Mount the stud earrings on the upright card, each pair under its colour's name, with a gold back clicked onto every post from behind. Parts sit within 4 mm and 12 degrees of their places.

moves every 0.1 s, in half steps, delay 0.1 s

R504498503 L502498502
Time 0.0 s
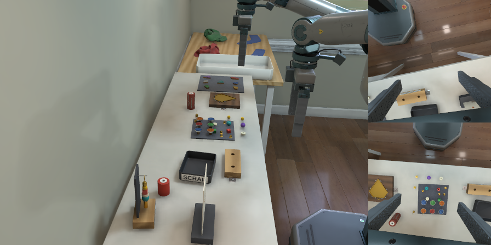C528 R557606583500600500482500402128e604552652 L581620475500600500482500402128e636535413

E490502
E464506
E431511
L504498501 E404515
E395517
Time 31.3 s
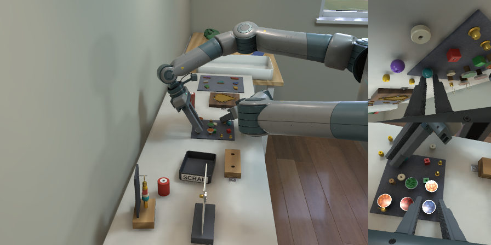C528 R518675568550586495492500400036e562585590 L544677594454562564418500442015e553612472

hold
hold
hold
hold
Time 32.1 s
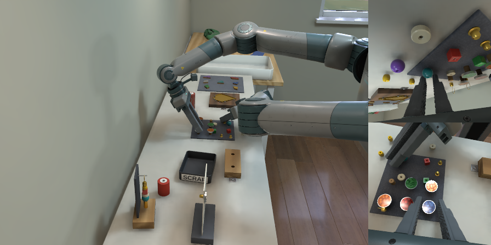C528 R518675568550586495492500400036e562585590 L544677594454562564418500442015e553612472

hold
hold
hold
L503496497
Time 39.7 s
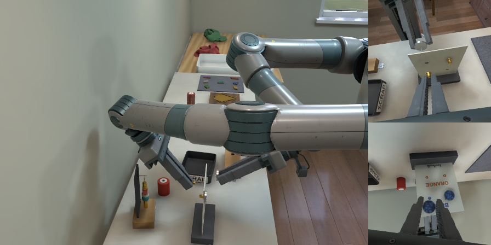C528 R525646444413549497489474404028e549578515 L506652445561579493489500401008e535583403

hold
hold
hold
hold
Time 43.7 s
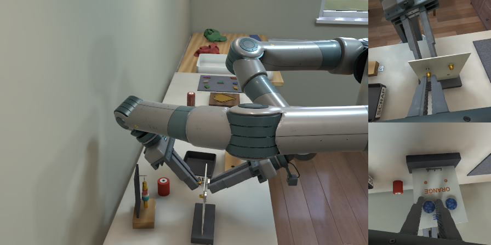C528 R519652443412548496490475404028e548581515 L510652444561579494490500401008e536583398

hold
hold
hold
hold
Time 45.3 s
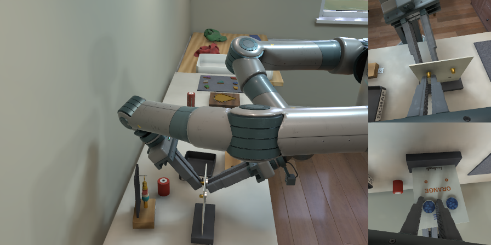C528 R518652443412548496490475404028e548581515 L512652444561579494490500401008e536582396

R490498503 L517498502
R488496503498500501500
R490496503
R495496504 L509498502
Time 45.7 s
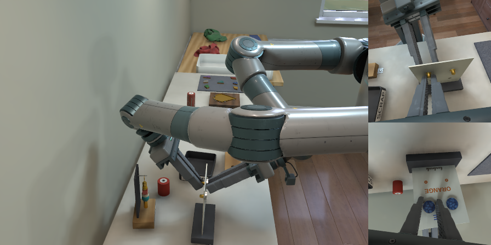C528 R518652443413549496490474404028e548581516 L513652444560580494490500401008e536582394

R499496502 L505498503
R502498501 L501498504
R504498501 L499500504
R506498500
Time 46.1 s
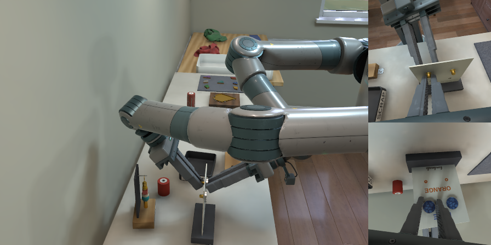C528 R518652443413549496490474404028e548581516 L512652444561579494489500401008e536582395

hold
hold
L501498502
hold
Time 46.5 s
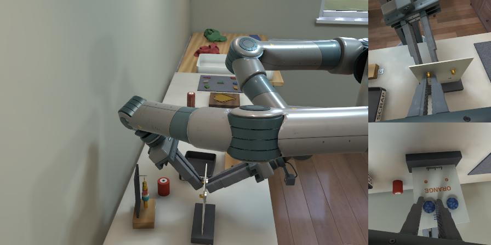C528 R518652443413548496490474404028e548581516 L512652444562578493489500401008e536582396

hold
hold
hold
hold
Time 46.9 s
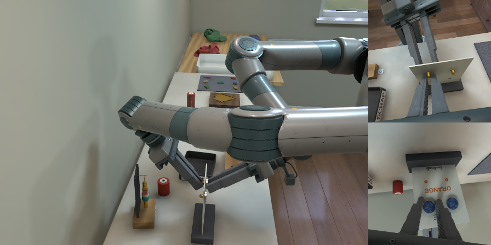C528 R518652443413548496490474404028e548581516 L512652444562579494489500401008e536582396

hold
hold
hold
hold
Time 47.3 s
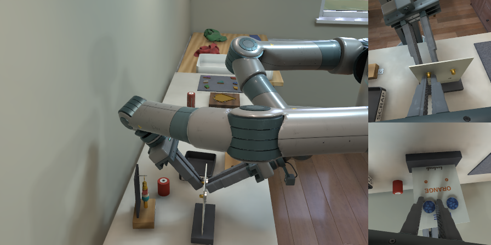C528 R518652443413548496490474404028e548581516 L512652444562579494489500401008e536582396

hold
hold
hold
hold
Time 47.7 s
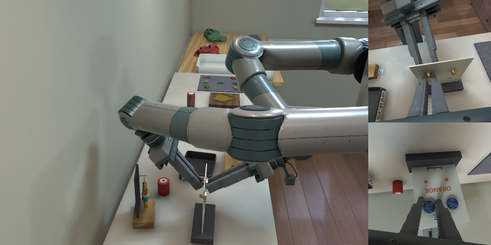C528 R518652443413548496490474404028e548581516 L512652444562579494489500401008e536582396

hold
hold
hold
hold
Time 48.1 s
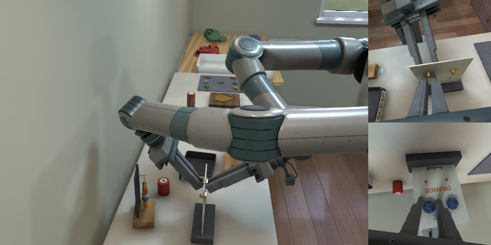C528 R518652443413548496490474404028e548581516 L512652444562579494489500401008e536582396

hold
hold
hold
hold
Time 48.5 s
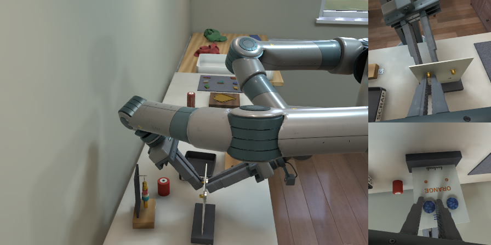C528 R518652443413548496490474404028e548581516 L512652444562579494489500401008e536582396

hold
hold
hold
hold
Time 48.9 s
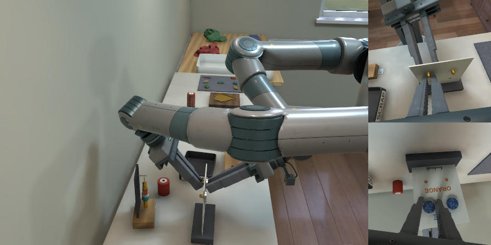C528 R518652443413548496490474404028e548581516 L512652444562579494489500401008e536582396

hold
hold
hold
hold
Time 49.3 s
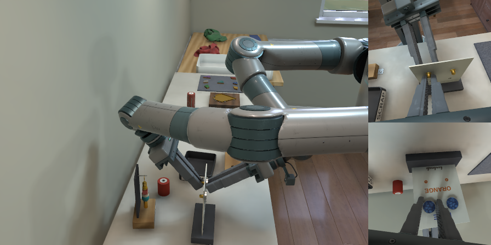C528 R518652443413548496490474404028e548581516 L512652444562579494489500401008e536582396

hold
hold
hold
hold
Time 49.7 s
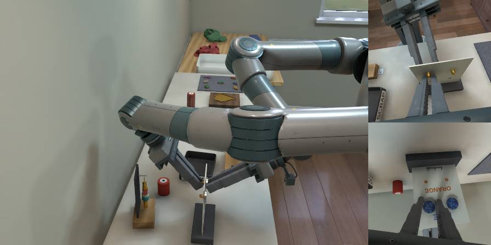C528 R518652443413548496490474404028e548581516 L512652444562579494489500401008e536582396

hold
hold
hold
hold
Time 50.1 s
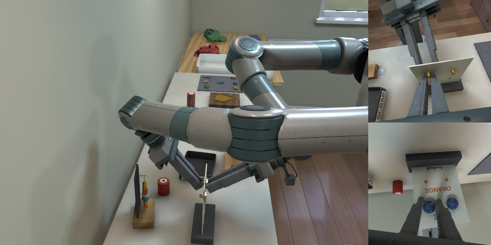C528 R518652443413548496490474404028e548581516 L512652444562579494489500401008e536582396

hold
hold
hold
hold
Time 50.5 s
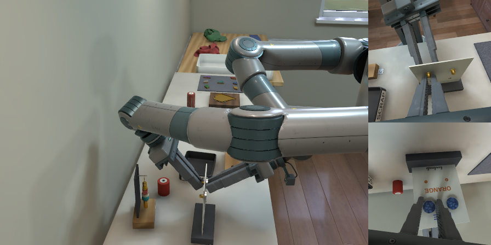C528 R518652443413548496490474404028e548581516 L512652444562579494489500401008e536582396

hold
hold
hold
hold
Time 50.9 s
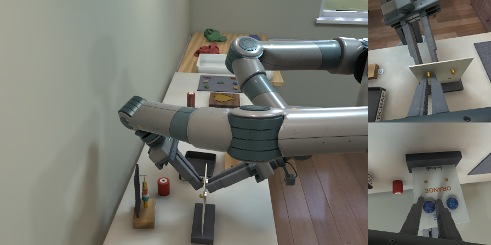C528 R518652443413548496490474404028e548581516 L512652444562579494489500401008e536582396

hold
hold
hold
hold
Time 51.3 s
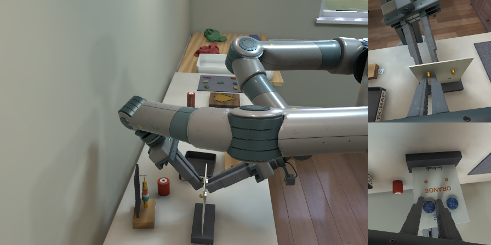C528 R518652443413548496490474404028e548581516 L512652444562579494489500401008e536582396

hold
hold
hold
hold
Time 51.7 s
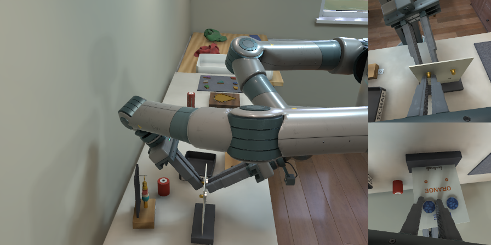C528 R518652443413548496490474404028e548581516 L512652444562579494489500401008e536582396

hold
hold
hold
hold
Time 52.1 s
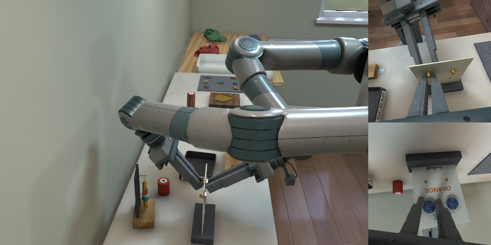C528 R518652443413548496490474404028e548581516 L512652444562579494489500401008e536582396

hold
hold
R502498501
hold
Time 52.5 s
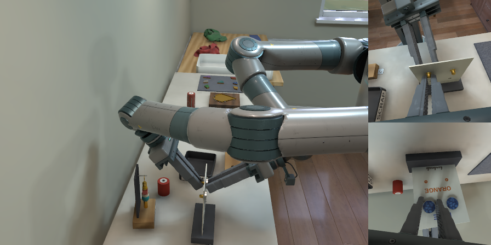C528 R518652443413548496490474404028e548581516 L512652444562579494489500401008e536582396

hold
hold
R502498501500500500510 L501498502501500502514
R502498501500500500508
hold
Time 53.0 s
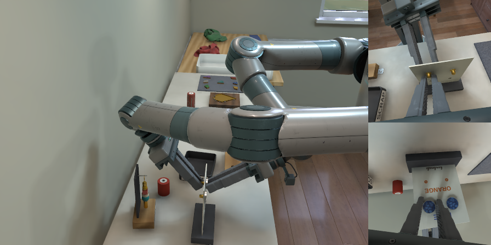C528 R518652443413548496490474404037e548581516 L512652444561579494489500401022e536582396

hold
R507498502 L501496502
R518498499 L488494503
R533498505 L479490508
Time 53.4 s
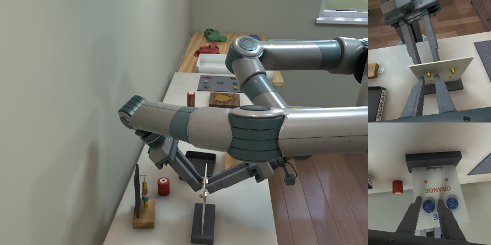C528 R518652443413548496490474404036e548581516 L512652444561579494489501401022e536582395

R539500529498498494500 L474482520500504508500
R538504562499498490500 L476474534500508516500
R532508599497496482500 L485462550503514526500
R530510624496494478500 L492456562505516534500
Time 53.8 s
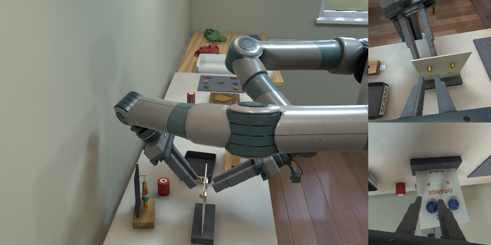C528 R523652446414550495490474404036e548581518 L508650446558581493488501401022e536581399

R526512638494494472500 L501450572507520540500
R525514643496492470500 L509448578508520543500e510430499
R521514644495492466500 L521448581510520545500
R521516644496490464500 L530448585512520544500
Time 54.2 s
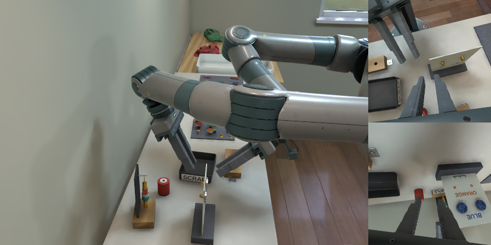C528 R527654467422562491490473404036e547577542 L507643457540591491478500403022e536572400

R517516645496490462500 L541452588514520544500
R517514643497490459500 L548456591516520543500
R517514645497490457500e599454693 L555462595519520545500
R515512643498490455500 L560470597521518544500
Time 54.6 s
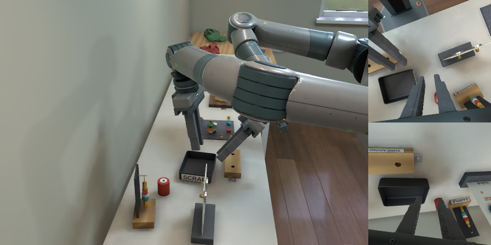C528 R529658491437576485490473404036e556572576 L512635471515599494467499406022e539561398

R515510643497490453500 L565480600520518542500e509460518
R512506642499490452500 L567492606522518542500e506464536
R510500640499490452500e600456599 L564508613522516542500
R504498636501490452500e583490583 L562524620524516541500
